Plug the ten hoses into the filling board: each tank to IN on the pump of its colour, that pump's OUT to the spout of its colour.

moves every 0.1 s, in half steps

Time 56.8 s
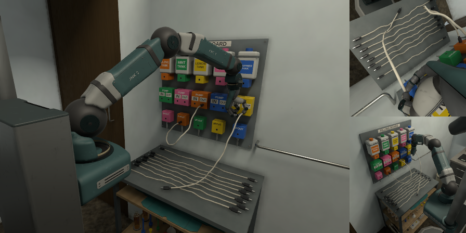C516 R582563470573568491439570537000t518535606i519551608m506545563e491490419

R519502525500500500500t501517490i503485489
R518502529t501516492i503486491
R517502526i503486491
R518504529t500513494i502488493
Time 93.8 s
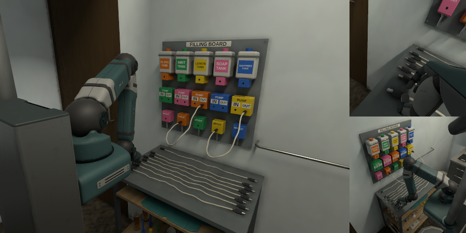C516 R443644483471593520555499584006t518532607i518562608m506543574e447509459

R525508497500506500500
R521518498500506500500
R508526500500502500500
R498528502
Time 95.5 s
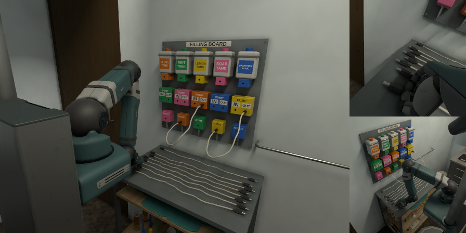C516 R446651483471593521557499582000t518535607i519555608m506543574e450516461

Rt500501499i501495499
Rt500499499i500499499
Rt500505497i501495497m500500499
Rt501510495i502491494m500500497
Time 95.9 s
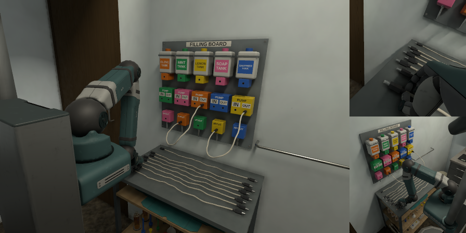C516 R446651483471593521557499582000t518535606i519553608m506543574e450516461

R500498500t501513494i502488493
R500492498m500500497
R500482498t501512493m500500497
R498472498t501513493i502488492m500500497
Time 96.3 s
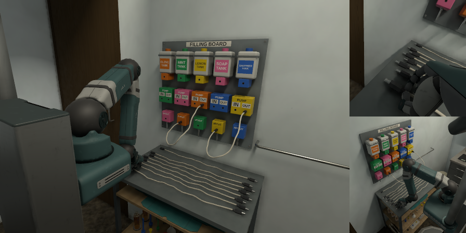C516 R446648483471593521557499582000t518536607i520552608m506543569e450514461

R497460495t501509495i501491495m500500497
R495448493t500508496i501492496m500500497
R495442493m500500497
R497460495m500500497
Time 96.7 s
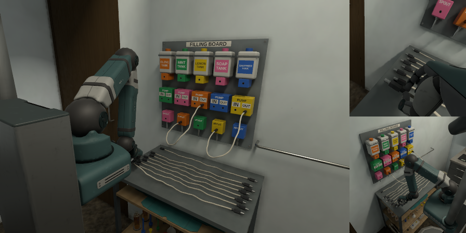C516 R445639482471593521557499582000t518536607i520552608m506543566e449504456

Ri501492495
R500498500m500501498
hold
Rm500501499
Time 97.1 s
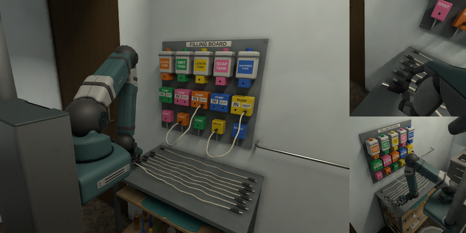C516 R445637482471593521557499582000t517536607i525551608m506544563e449502455

hold
R500498502
R505484507498510508500
R510466510496522518500
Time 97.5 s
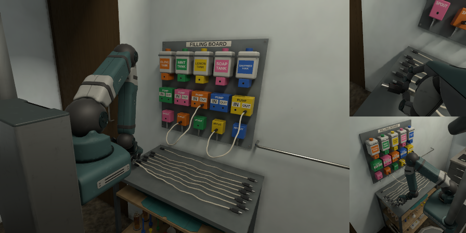C516 R446635483468592521560502580000t517536607i525551608m506545563e449500454

R514454513495530523500
R514452513493530523500
R513452515493530523500
R514454513495532523500
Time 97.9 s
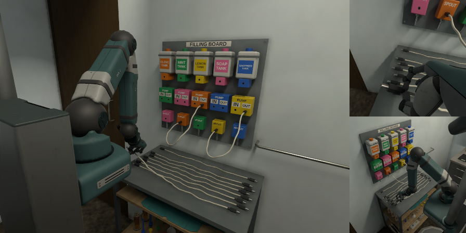C516 R448625486458587526575517564000t517536607i525551608m506545563e449489446

R514452513495532523500
R513452515495532522500
R512452519495530522500
R514452521493532521500
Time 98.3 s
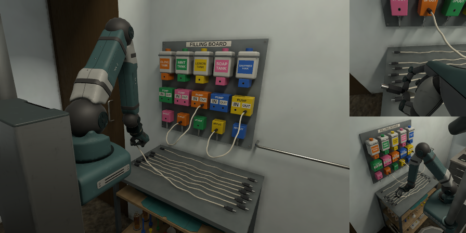C516 R450615490451581534584532545000t517536607i525551608m506545563e448480437

R514452528493532521500
R515450536493532521500
R517450545494532519500
R518450551494532519500
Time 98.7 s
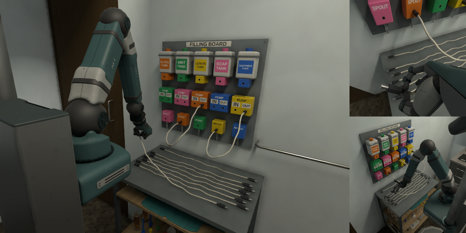C516 R453604498449575542586546523000t517536607i525551608m506545563e447474430

R517450555494532519500t502510495i496492495
R516450557494534519500t502512494i496491494
R518450557494534517500t502513493i498489492
R518450557494534517500t504515491i502486490
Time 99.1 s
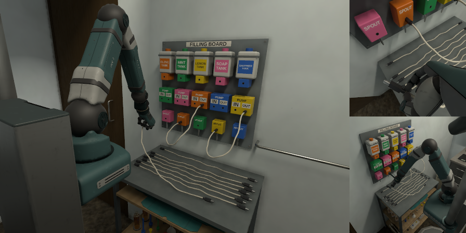C516 R457593510450570551581558500000t515536607i520552608m506545563e447472427

R518450557494534517500t504516490i503485489
R520456558494534517500t504517490i503484489
R532478560493534515500
R546504563491534512500
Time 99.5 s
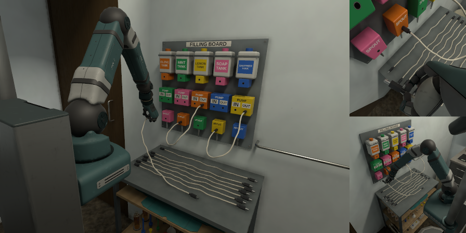C516 R461586521455567559573566481000t515536607i519552608m506545563e447474429

R559536558492530510500
R565560551494524507500
R561566538495520505500
R553558530495514503500
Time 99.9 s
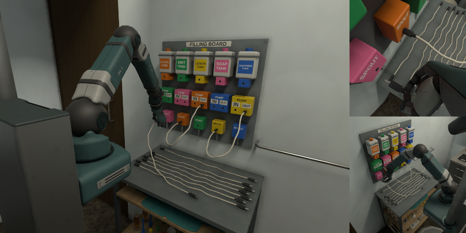C516 R475598533463568563563568463000t515536607i519552608m506544563e454485441

R533534517498508502500
R513514505
hold
hold
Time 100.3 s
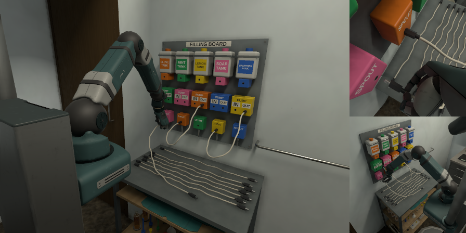C516 R478601534464569563562568461000t515536607i519552608m506544563e456490445

hold
hold
hold
hold
R500488502
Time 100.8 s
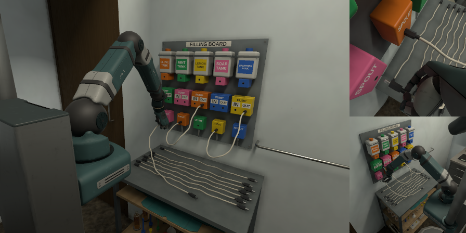C516 R478601534464569563562568461000t515536607i519552608m506544563e456490445

R501478504
R501476506
R499480504
R500488502
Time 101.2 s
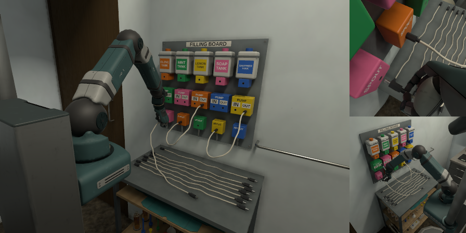C516 R478597535464569563562568461000t515536607i519552608m506544563e456488443

hold
hold
hold
R503500505
R506500510
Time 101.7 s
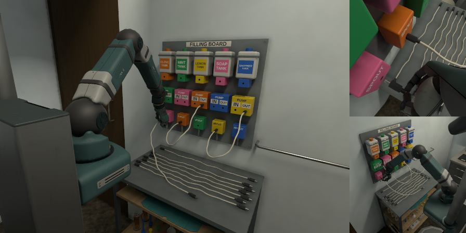C516 R478596535464569563562568461000t515536607i519552608m506544563e456488443

R508500512
R508500512
hold
R503500503
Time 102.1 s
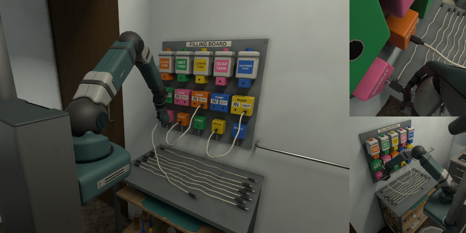C516 R479596537464569563562568461000t515536607i519552608m506544563e456490445

hold
hold
R503496503506506499500
R505494505512510501500
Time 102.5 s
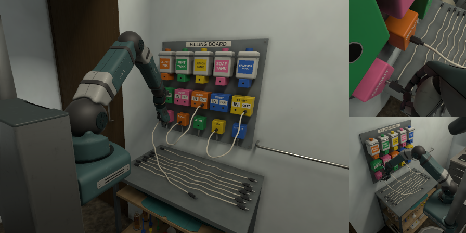C516 R480596537465568565561569461000t515536607i519552608m506544563e456489444

R508494512510508500500
R513496523
R516498528
R516498528
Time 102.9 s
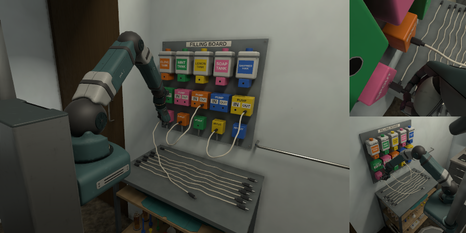C516 R481595540467565569560570462000t515537606i519552608m506544563e457490445

R514498528500502500500
R514498528
R514498530
R512496529
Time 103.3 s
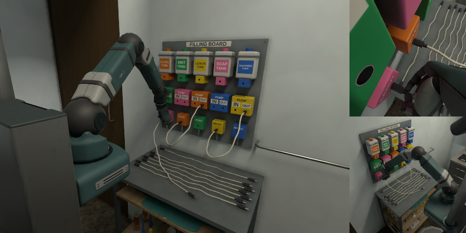C516 R482595541468565569560570461000t512537606i519552608m506544563e457492446

hold
R511496525
R507498516
R503500507
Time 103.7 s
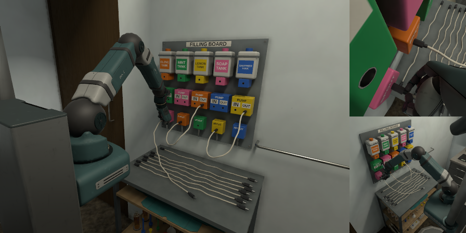C516 R482595541468565569560570461000t511537606i519552609m506544563e457491446

R500502500
R498500498500498500500
R498500498
hold
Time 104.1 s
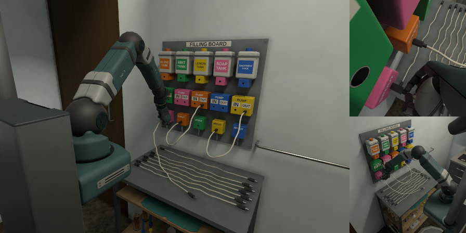C516 R482596540468565569560570462000t512537606i519552609m506544563e457490445

Rm500501500
hold
Rt507515492i503486490
Rt508516491i504485488
Rt508515492i503487490m500500501
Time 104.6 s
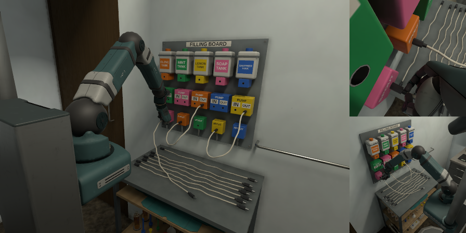C516 R482596540468565569560570462000t512537606i519552609m506545563e457490445

Rt507507496i501496495m500499505
Rt506498499i499506498m500498508
Rt506495500i499510499m500499509
Rt505494501i499510500
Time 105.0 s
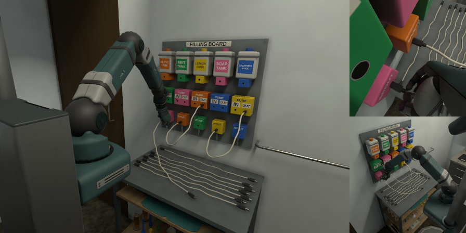C516 R481595540468565569560570462003t517534605i518559607m507543572e457490445

Ri499506501m500500503
Rt501499501i500501501m500500502
hold
R500492490t499501500i500499500
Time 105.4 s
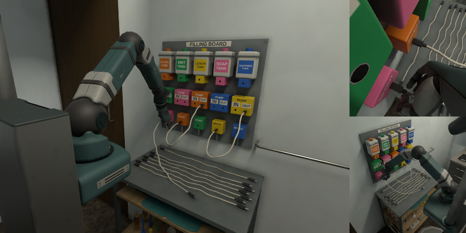C516 R482596540468565569560570462006t518532607i518562608m507543574e457490445

R502480472500502500500t499500500
R493462449500498500500
R475444435501492496500
R460434430499484496500
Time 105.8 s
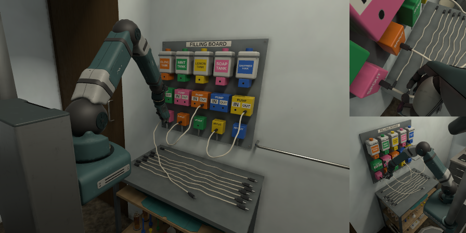C516 R479587529466565568562570464006t518532607i518562608m507544574e455481437

R449430432497478493500
R448430429498472491500
R451432424498468489500
R465442417499466487500
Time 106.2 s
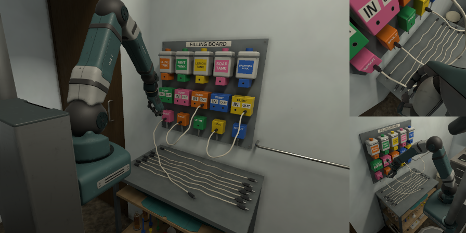C516 R469573514458568560573565477006t517532607i518562608m507544574e448469420

R483458410497464485500
R500472406495464485500
R512480404494464482500
R517482401494466482500
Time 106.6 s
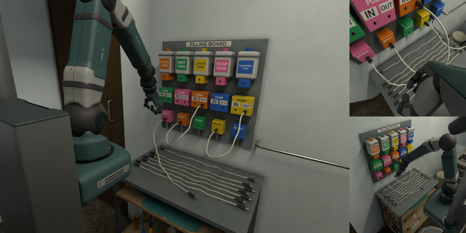C516 R469567493453575547583555496006t517532607i518562608m507544574e444461402

R520482400494466482500
R520484398492466480500
R521484394492466480500
R529490396490468479500
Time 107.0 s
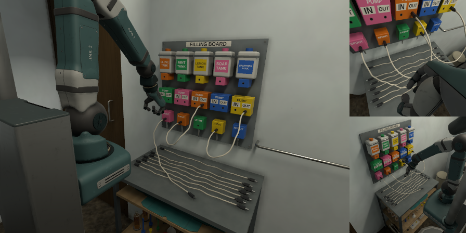C516 R472564471455583532589543514006t517532607i518562608m507544574e438459385

R540502400491468477500
R553522413489470477500
R569540429486472479500
R579552439484472480500
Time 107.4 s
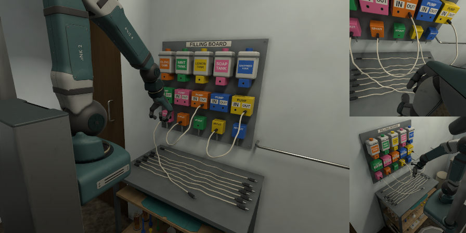C516 R483570454463592516590531530006t517532607i518562608m507544574e434459378

R584558442484472480500
R586558441484472480500
R584558440484472478500
R584558440484472478500
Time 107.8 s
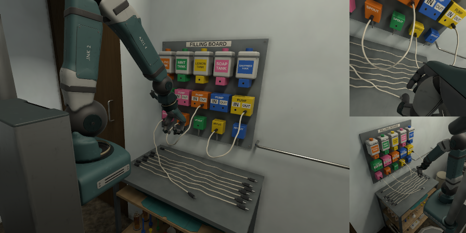C516 R500582442475597499586523546006t517532607i518562608m507544574e443459387

R582558442485472476500
R575564447487472477500
R565572455487472475500
R553586471489474475500
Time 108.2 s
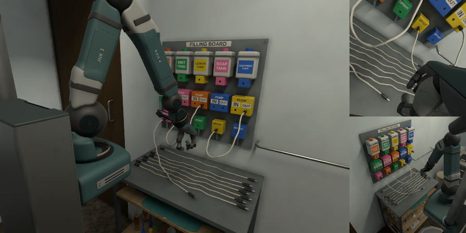C516 R514596432493599486578514561006t517532607i518562608m507544574e457462395

R537602488493476476500
R524612501496478479500
R514616509498480481500
R511616515498480481500
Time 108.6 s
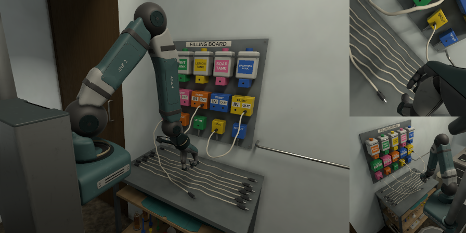C516 R519618432509598483569506572006t517532607i518562608m507544574e480475408

R509616516498480481500
R507608516499484484500
R503596513499486487500
R502566511498490491500
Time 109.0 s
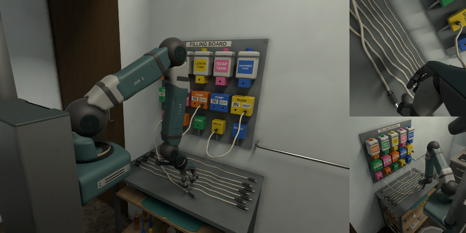C516 R521639435521596483561501579006t517532607i518562608m507544574e497497420

R499532506
hold
hold
hold
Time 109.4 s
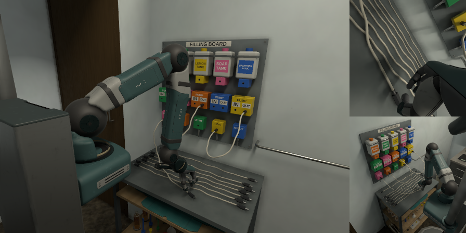C516 R521641436522596483560500580006t517532607i518562608m507544574e499501422

R496526507500498500500
R491550512500496500500
R491554512500496500500
R494538509
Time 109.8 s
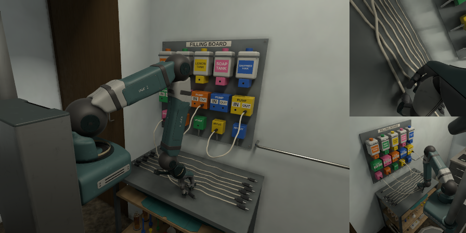C516 R520650438523596483558500581006t517532607i518562608m507544574e501509425

R495520505500498500500
hold
hold
hold
Rt500505500i500496501
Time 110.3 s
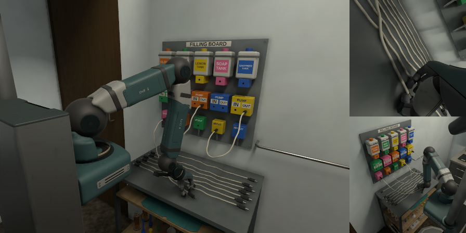C516 R519651438523596484557500582006t517532606i518561607m507544574e502512427

hold
Ri500496501
R498502498500500500500i500495501
Rt501500500
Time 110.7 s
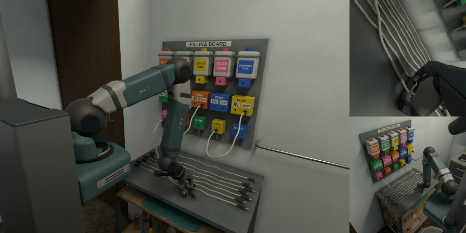C516 R519651438523596484557500582000t517536607i518558608m507544574e502511427

Rt501496500i501495500
R500504498i501495500
Rt500498500i501495500
Ri500496500
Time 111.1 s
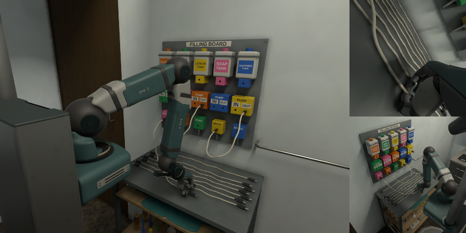C516 R519651439523596484557500582000t518533607i519553608m507544574e502511427

Ri500496499
Ri501495499
Rt500504498i501497498
Rt501510495i502492495m500500497
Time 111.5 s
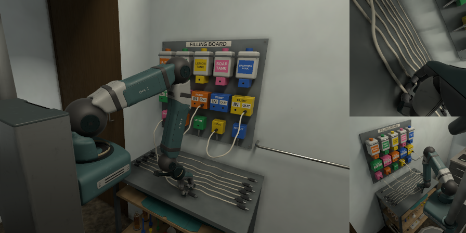C516 R519651439523596484557500582000t518533607i520551608m507544574e502511427

Rt501516492i502487491
R498502498t501516492i503486491m500500497
R499494496m500500497
R499486496m500500497
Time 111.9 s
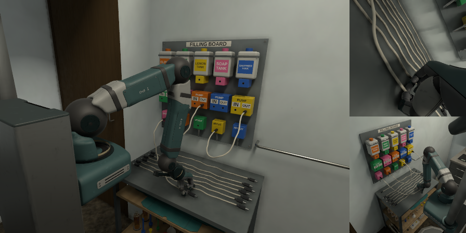C516 R519651438523596484557500582000t519535606i519551608m507544571e501511426

R499472496t501514492m500500497
R497460495t500510495i502490494m500500497
R497446493t500508496i502492495m500500497
R495442493500502500500m500500497
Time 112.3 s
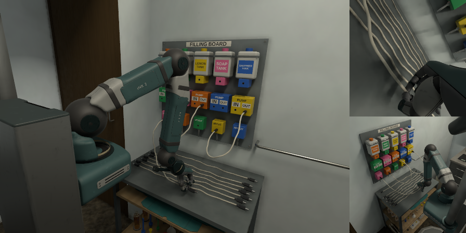C516 R519643437523596484558500582000t518535606i519551608m507544567e498503424

R497460495m500500497
R498484498
Rm500501498
hold
